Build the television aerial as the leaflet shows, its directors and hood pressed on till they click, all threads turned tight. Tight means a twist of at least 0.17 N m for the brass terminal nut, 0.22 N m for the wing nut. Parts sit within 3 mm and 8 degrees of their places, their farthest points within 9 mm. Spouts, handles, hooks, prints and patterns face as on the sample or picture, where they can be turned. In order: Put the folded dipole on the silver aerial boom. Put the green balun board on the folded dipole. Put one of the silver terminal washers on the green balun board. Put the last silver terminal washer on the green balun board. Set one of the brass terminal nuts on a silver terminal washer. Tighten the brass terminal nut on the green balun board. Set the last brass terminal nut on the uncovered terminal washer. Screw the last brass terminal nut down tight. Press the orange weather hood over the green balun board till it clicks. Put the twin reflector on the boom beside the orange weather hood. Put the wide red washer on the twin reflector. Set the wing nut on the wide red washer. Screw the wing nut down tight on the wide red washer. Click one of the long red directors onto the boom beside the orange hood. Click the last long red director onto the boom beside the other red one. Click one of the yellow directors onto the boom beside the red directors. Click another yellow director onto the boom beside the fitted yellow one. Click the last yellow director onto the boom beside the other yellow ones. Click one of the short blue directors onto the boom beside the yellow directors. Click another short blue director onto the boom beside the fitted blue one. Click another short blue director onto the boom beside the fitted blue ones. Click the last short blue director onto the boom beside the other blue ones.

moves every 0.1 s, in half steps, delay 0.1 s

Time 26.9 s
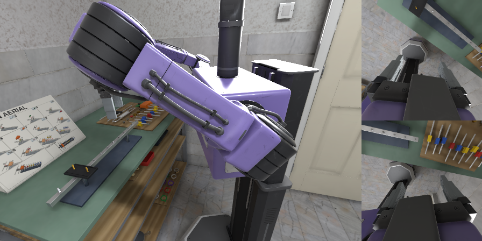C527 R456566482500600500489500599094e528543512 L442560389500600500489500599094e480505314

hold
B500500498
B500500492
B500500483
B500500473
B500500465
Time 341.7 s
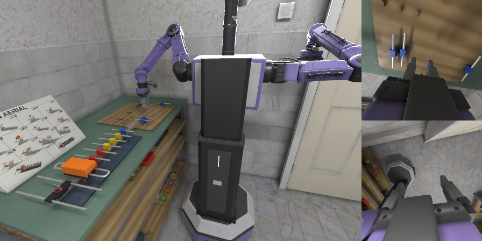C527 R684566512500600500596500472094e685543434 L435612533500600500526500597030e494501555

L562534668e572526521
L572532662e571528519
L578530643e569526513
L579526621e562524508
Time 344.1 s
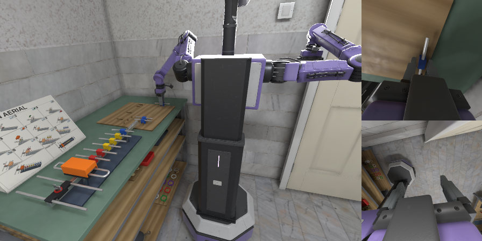C527 R684566512500600500596500472094e685543434 L456627577500600500526500597030e512512562

hold
hold
L500500500500500500470
hold
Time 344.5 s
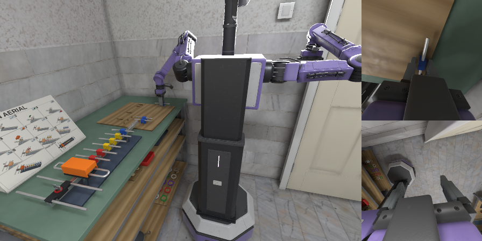C527 R684566512500600500596500472094e685543434 L456628577500600500526500597030e512512563

hold
hold
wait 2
L496484498e511498496
L488466492
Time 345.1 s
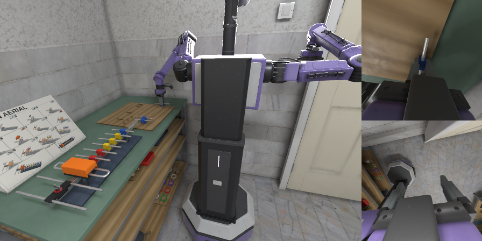C527 R684566512500600500596500472094e685543434 L456628577500600500526500597017e512512563

L466448469
L445438438
L428434397e462458478
L420434365e452456474
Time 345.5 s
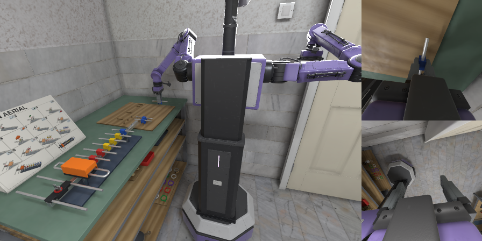C527 R684566512500600500596500472094e685543435 L451621572500600501526499597017e512509560

L421438344e446460474
L427442331e438464472
L434448325e431468473
L438454321e422474474
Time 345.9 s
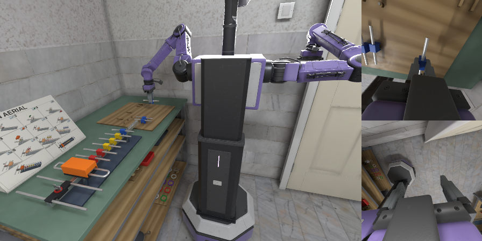C527 R684566512500600500596500472094e685543434 L439611548500600501526499597017e503502556

L442460318e411480473
L446466313e402488469
L449470311e393494465
L454474310e385500457
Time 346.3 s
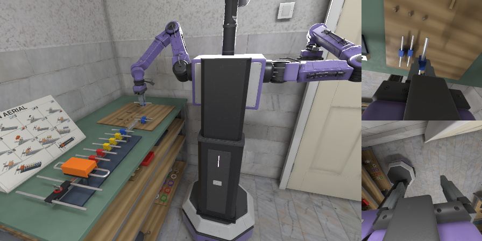C527 R684566512500600500596500472094e685543434 L430605521500600502526498597017e490498551

L457480308e377506447
L462488305e373514436
L470500304496500500500e368526428
L476510305e364554432
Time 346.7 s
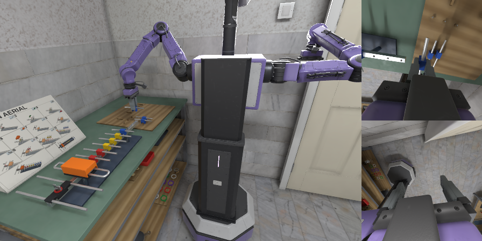C527 R684566512500600500596500472094e685543434 L423602492500600502525498597017e472498543

L487524319e364584446
L496532338e372610458
L504536375e398608469
L506532408e426592475
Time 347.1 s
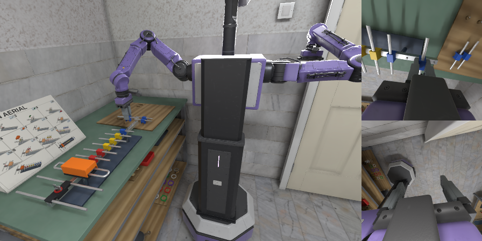C527 R684566512500600500596500472094e685543435 L422605465501600501525499597017e451508534

L505522445e456562485
hold
hold
hold
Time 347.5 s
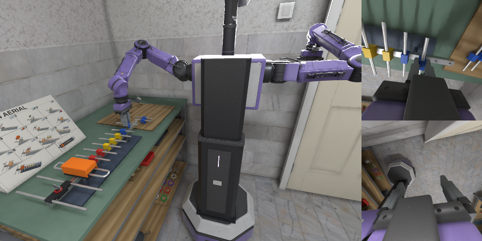C527 R684566512500600500596500472094e685543434 L423609456500600500525500597017e442520530

hold
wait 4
L500502500
L500506500e497508503
L500510500e494514504
